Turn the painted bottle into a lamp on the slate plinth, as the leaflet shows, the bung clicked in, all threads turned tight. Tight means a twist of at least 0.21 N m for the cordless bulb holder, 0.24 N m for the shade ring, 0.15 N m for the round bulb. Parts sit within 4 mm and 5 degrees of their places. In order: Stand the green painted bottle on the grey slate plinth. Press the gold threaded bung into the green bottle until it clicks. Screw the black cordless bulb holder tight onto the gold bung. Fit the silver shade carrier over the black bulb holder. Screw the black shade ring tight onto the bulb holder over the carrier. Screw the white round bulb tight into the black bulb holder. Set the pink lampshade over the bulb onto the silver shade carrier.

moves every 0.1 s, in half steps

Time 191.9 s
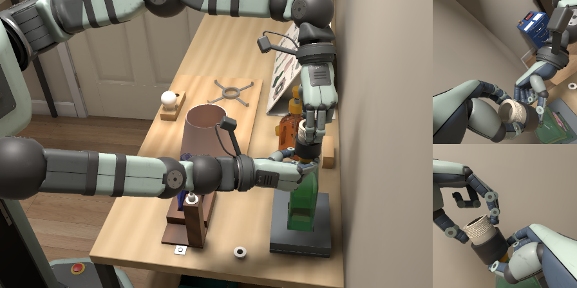C539 R534636407567519572573500432014t514521604i514558605m505538553r492536546e423601366 L535624407500600500492500600036t513486604i520437605m506438605r492464547e471577459

L492498497500444500500t501504500i500495500m500495500r500500501e461398484
L494498499500426500500t501508500i500492500m500492500r500501504e447396463
L496500500500414500500t500506500i500493500m500492500r500502505
L500500502500404500500r500502506
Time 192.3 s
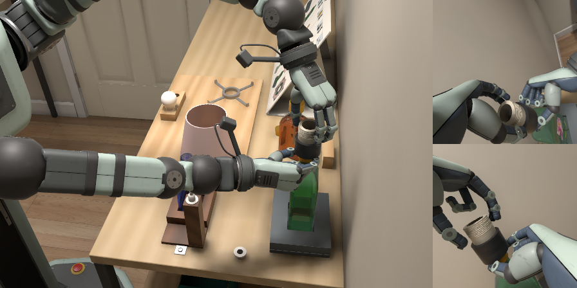C539 R534636407567519572574500432014t514521604i514558605m505538553r492536546e423601366 L534623407500600500440500580050t513492605i520430605m506430605r492466551e460555453

L500500502500394500500
L498500502500388500500r500500503
L496500500500386500500r500500502
L496500498500386500500
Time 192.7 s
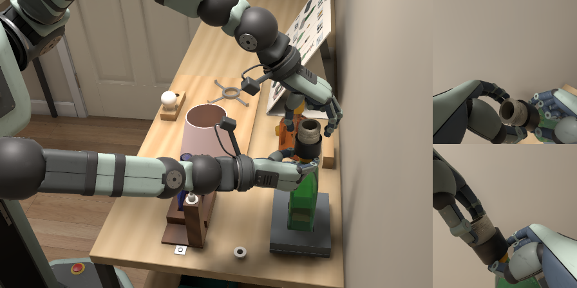C539 R534636407567519572574500432014t514521604i514558605m505538553r492536546e423601367 L535623408500600500401500511051t513493604i520429605m506429605r492466555e447547438

L498502496500386500500
L498502498500384502500
L496504498498384502500
L494504495498400502500e535622449
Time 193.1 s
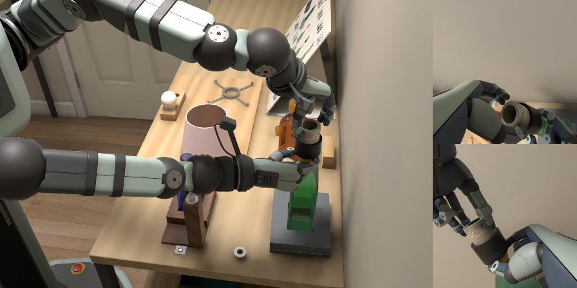C539 R534636407567519572574500432014t514521604i514558605m505538553r492536546e423601367 L535623408500600499425500433051t513493604i520429605m506429605r492466555e447561423

L493504493498422502500
L490502497502452500500
hold
hold
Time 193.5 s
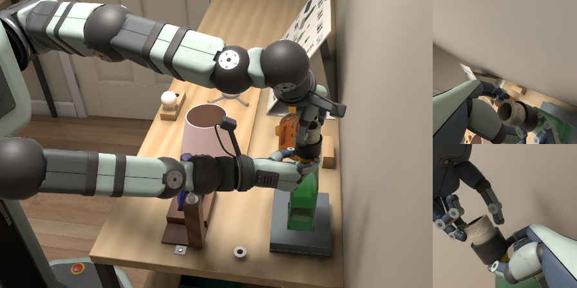C539 R534636407567519572574500432014t514521604i514558605m505538553r492536546e423601367 L535623407500600500448501415051t513493604i520429605m506429605r492466555e453578420

hold
Lt500499500m500501500
L496500504500502500500t500496500i500504500m500504500
L496500504500504500500t500492500i500507500m500508500
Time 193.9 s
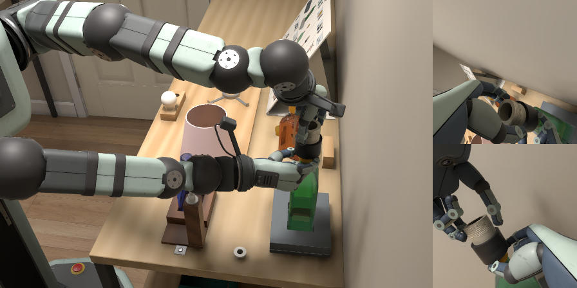C539 R534636407567519572574500432014t514521604i514558605m505538553r492536546e423601367 L535624408500600500447500415047t513491604i520431605m506431606r492466555e453577420

L494498501t499490500i500510500m500510500
L494498501500502500500t499489500i500511500m500511500
L496498502498508500500t500489500i500511500m500511500
L498498502498528500500t500497499i500502499m500502499
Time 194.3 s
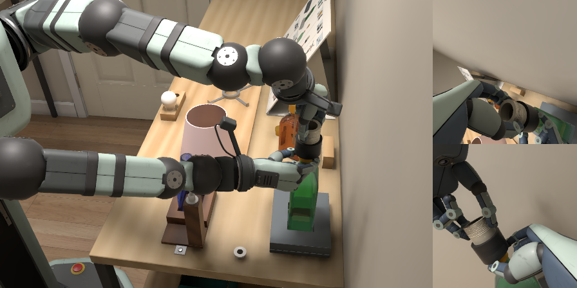C539 R534636407567519572574500432014t514521604i514558605m505538553r492536546e423601367 L535623408500600500442500418032t513485605i520440606m506440607r492466555e452575420

L496500502500552500500t501487497i499505498m499505497r500500498
L496500502502582500500t502477494i498509497m499508496
L496498502502604500500t501476493i498511497m500510496r500500497
L496498500500612498500t500475493i499513497m500512496
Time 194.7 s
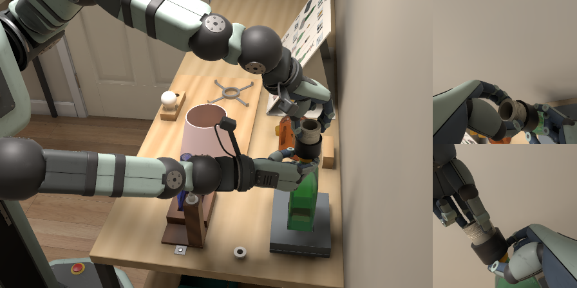C539 R534636407567519572574500432014t514521604i514558605m505538553r492536546e423601367 L535624408499600501405500468030t514482604i520439605m505440605r492466553e445556426

L498498500498614498500i499514497r500500498
L498498500500616500500r500500498
L498498500500614500500r500500498
L498498498500614500500
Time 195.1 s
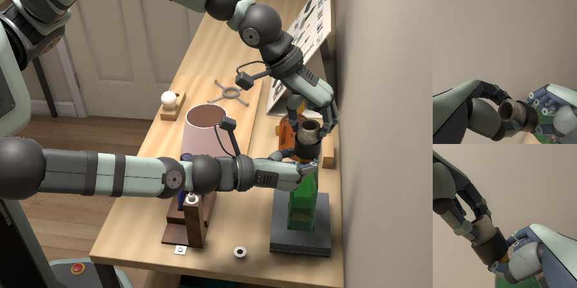C539 R534636407567519572573500432014t514521604i514558605m505538553r492536546e423601366 L535624407500600500413500549030t513482604i521440605m505440605r492466550e449547441

L496498498500614500500r500500498
L496498498500608500500
L494498497500602500500
L494498497500588498500r500499499e570616551
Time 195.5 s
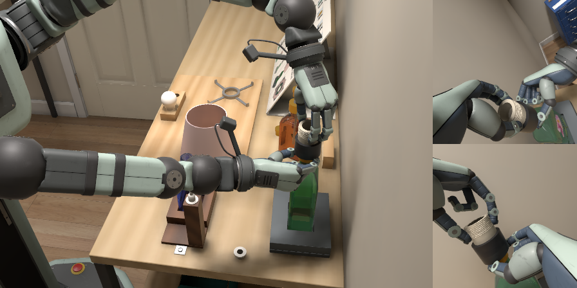C539 R534636407567519572573500432014t514521604i514558605m505538553r492536546e423600366 L535624407500600501472499596030t512483605i521440605m505440605r492466549e464561456

L494498499500572498500
L494498501498548500500
L496498504498522500500
Lr500499499
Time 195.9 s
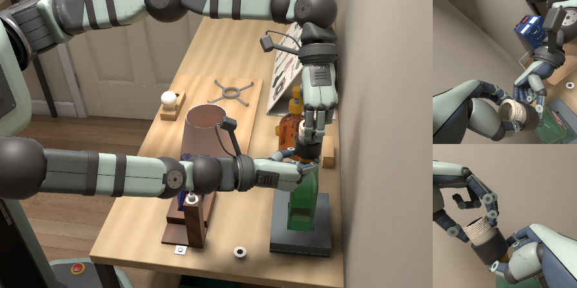C539 R534636407567519572573500432014t514521604i514558605m505538553r492536546e423600366 L535624407500600500501500600030t513483605i521440606m505440605r492465548e472579459

hold
hold
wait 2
L490496497
hold
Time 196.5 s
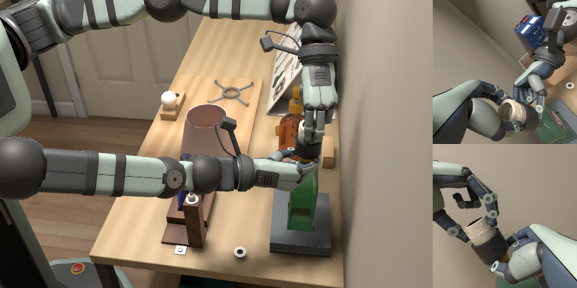C539 R534636407567519572573500432014t514521604i514558605m505538553r492536546e423600366 L535624407500600500500500600030t512483605i521440606m505440605r492464547e472579459

L492496497
hold
hold
Lt501481495i498510497m500509497
L492496497500498500500t500494499i499503499m500503499
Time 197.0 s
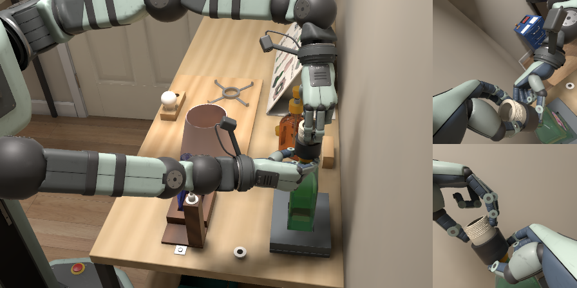C539 R534636407567519572573500432014t514521604i514558605m505538553r492536546e423600366 L535624407500600500500500600030t512483605i520440605m505440605r492464547e472579459

Lt500501500i500499500m500499500
L492496499500494500500
L492498497500476498500i500499500m500499500
L492498497500454500500t501499500i500499500m500499500
